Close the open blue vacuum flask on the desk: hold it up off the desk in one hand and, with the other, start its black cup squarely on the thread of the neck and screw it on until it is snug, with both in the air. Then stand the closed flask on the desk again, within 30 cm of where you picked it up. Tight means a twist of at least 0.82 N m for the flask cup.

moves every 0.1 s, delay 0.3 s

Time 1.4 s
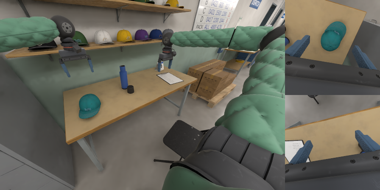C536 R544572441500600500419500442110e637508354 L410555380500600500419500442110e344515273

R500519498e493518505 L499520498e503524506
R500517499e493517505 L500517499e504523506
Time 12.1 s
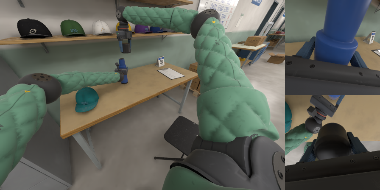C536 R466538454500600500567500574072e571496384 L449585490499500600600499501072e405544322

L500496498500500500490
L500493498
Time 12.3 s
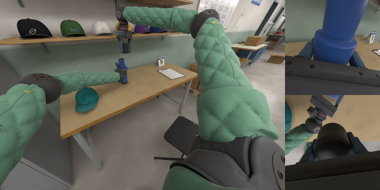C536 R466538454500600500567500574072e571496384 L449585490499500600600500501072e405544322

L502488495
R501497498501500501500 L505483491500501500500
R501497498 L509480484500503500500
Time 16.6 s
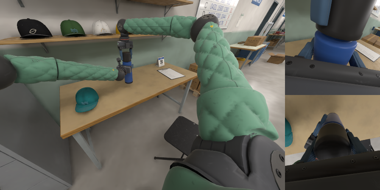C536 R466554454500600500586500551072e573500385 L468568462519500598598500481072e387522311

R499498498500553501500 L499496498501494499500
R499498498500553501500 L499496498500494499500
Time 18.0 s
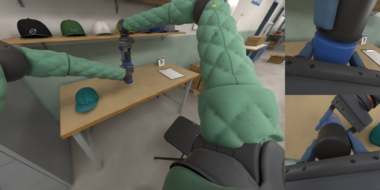C536 R466555454501600500443500418072e567482377 L466568462492499600600500508072e398517314

R499498498501550501500 L499496498500494500500
R499499499501549501500e486501503 L499497498500495499500
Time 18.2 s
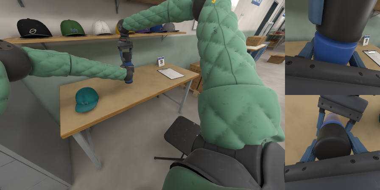C536 R466555454501600500411501455072e564477374 L465568462487499599599500513072e401516315

R499499499500548501500e489504505 L499497499499495500500
R499499499500548501500e494510508 L499497499499495500500
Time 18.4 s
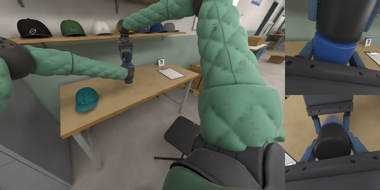C536 R466555454500600500402500482072e563475373 L465568462484499599599500516072e402515315

R499499498501548501500e493509507 L499497498500495500500
R499499498501549501500e495512509 L499497498500495500500e506517507
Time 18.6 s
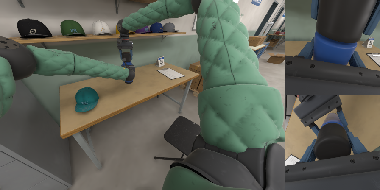C536 R466555454501600500402501518072e561473372 L465568462481499598598499519072e403516316

R498498498501549501500 L499496498500495500500e503521507
R498499498500548501500e492509508 L499497498500495500500e503521507
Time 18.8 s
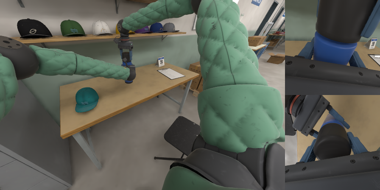C536 R466555454500600500418500558072e561473372 L464568462476500597597500524072e405516317

R498499498500546500500e494512510 L499497497500495500500e505519507
R500499499500542501500e500520515 L500497498500496500500
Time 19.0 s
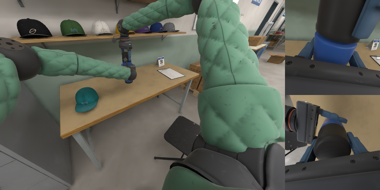C536 R466555454500600500444500583072e561473371 L464568462473500596596499527072e404518317

R500499499500535501500e504525517 L501497498500497501500
R500499499500529501500e505528518 L501497498500496501500
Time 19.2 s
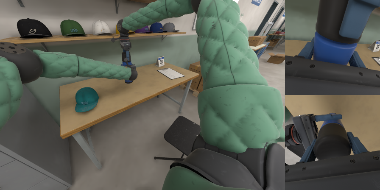C536 R466555454500600500476500597072e561473372 L464568462469500595595499531072e405521318

R499499498500523501500 L500497498
R498499498500518501500e493510508 L499497497500495501500
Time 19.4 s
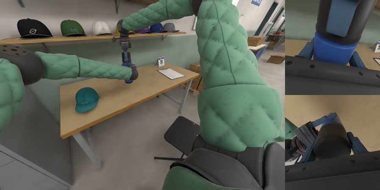C536 R466555454500600500500500600072e564477374 L464568462469500595595499531072e405521318

R498498498500514501500
R499499498500510501500
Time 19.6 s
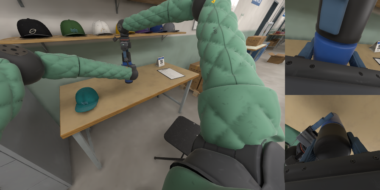C536 R466555454500600500511500599072e565479375 L464568462469500595595499531072e404521318

hold
hold
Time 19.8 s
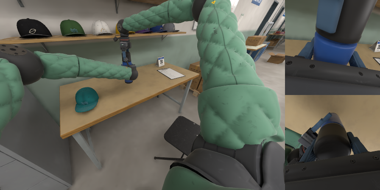C536 R466555454500600500521500598072e565479375 L464568461469500595595499531072e404521318

R499499499
R498499499501505500520 L499497498
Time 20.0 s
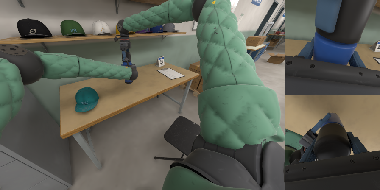C536 R466555454500600500522500597072e565479375 L464568461469500595595500531072e404521318

hold
hold
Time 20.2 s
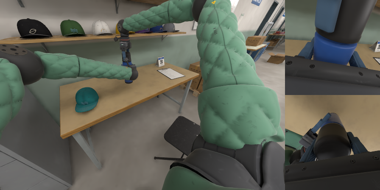C536 R466555454500600500522500597072e565479375 L464568461469500595595500531072e404521318

hold
R501496498500502501505 L500499498
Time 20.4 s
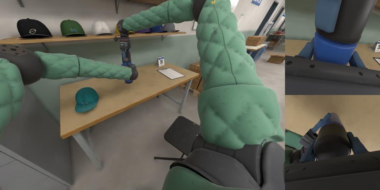C536 R466555454500600500523500597082e565479375 L463568461468500595595499532072e405521318

R500490498 L499503498
R500483498500500500510 L499509498
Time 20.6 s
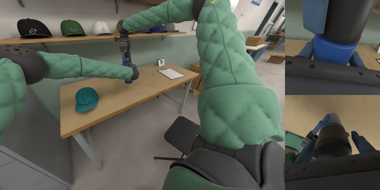C536 R466555454500600500526499597092e565479375 L464568461465500594594500535072e407521319

R502474498 L499517499
R507470497500500500503 L499523499
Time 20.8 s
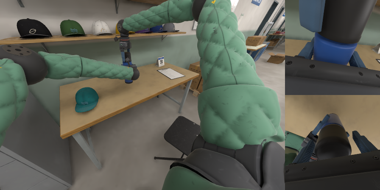C536 R466555454499600500526500597097e565479375 L464568461465500594594500535072e406521319

R517472495 L500525498
R526479494 L501522498e502533507
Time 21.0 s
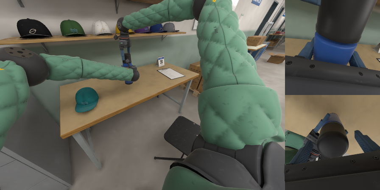C536 R466550454500600500526500597107e565477374 L464572461465500594594500535072e406524319

R531483493 L501516498e500533506
R530486494 L500512498e499529504
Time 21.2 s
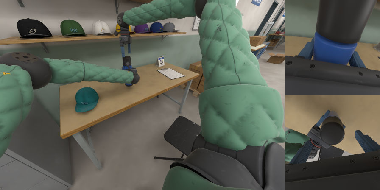C536 R469544454499600500526500597110e568476372 L464579461465500594594500535072e407528320

R522489494 L499506499
R515492495 L498502499501500500538
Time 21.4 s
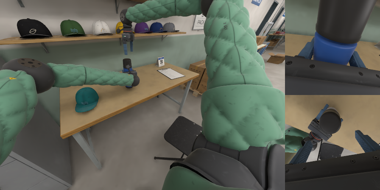C536 R476540453499600500526500597110e574475370 L464583461465500594594500535072e405534321

R507496497 L499500498
hold
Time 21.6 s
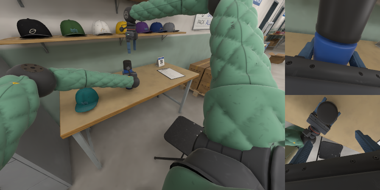C536 R481538452499600500526500597110e579475369 L463585461465500594594500535072e404537321

hold
hold
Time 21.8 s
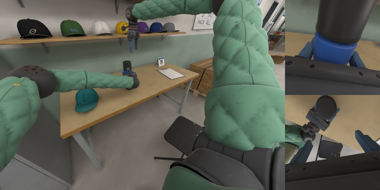C536 R483538451499600500526500597110e580475368 L463585461465499594594500535073e404537321

hold
L501498496
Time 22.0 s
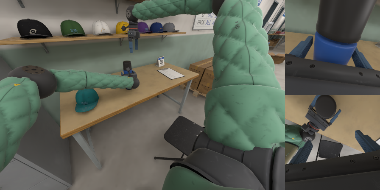C536 R483538452499600500526500597110e580475368 L463585461465499594594500535110e405537321

R500498498 L503498490
L505497481
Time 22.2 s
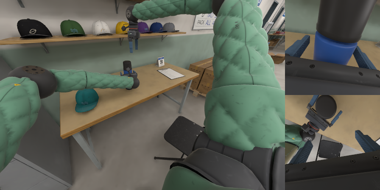C536 R483538452500600500526500597110e580475368 L463585461465499594594500535110e405537321

L509496469
L512494461
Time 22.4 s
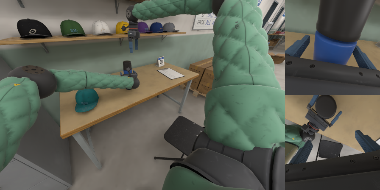C536 R483538452500600500526500597110e580475368 L464585460465499594594500535110e404537321

L513489459e494489496
L511484463e497487497
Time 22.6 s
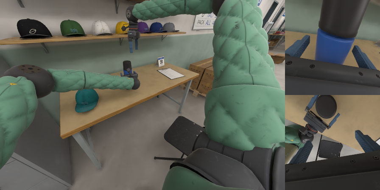C536 R483538451500600500526500597110e580475368 L466585454465499594594500535110e402535320

L509484473e498492498
L505488483
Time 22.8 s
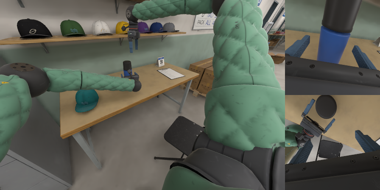C536 R483538452500600500526500597110e580475368 L469583446465499594594500535110e399532319

L501494492
L500497497
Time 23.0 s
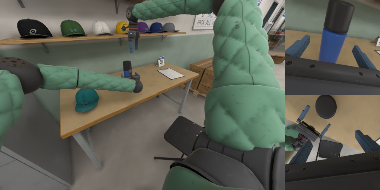C536 R483538452499600500526500597110e580475369 L471580440465499594594500535110e398529318

hold
hold
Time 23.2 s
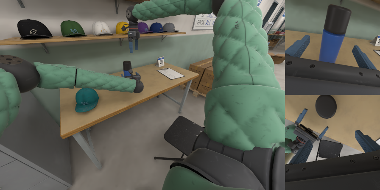C536 R483538452499600500526500597110e580475369 L471579438465499594594500535110e397528317

hold
hold
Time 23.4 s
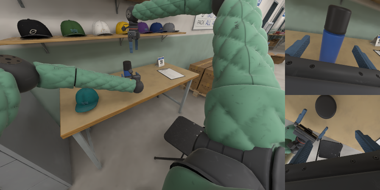C536 R483538452500600500526500597110e580475369 L471579438465499594594500535110e397528317

R500497498
L500498498
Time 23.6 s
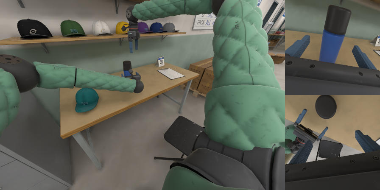C536 R483538452500600500526500597110e580475369 L471579438465499594594500535110e397528317

hold
hold
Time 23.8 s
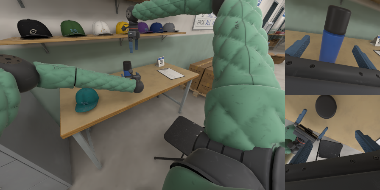C536 R483538452500600500526500597110e580475369 L471579438465499594594500535110e397528317

hold
R500498498 L500498499
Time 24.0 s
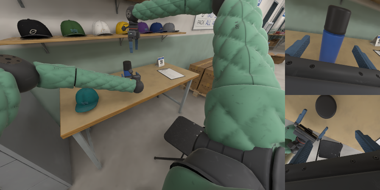C536 R483538452500600500526500597110e580475369 L471579438465499594594500535110e397528317

done
